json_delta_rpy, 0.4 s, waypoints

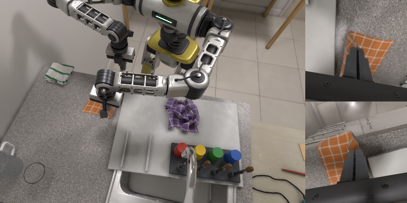R 311 -88 273, 0 0 -100, -32 95 0, 1. L 513 -26 272, 5 -15 -99, 32 -93 16, 2. Base. Camera 730 300 1011, -41 -22 -89, -52 85 3

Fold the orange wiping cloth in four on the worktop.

{"right": {"position": {"x": 6.1, "y": -22.0, "z": -4.2}, "rotation": {"roll": 0.0, "pitch": 0.0, "yaw": -0.3}}, "left": {"position": {"x": 9.2, "y": -32.8, "z": -4.2}, "rotation": {"roll": 1.1, "pitch": 0.6, "yaw": 0.9}, "grip": 0.00}, "base": {"forward": 0.3, "left": 0.0, "turn_left": 0.0}}
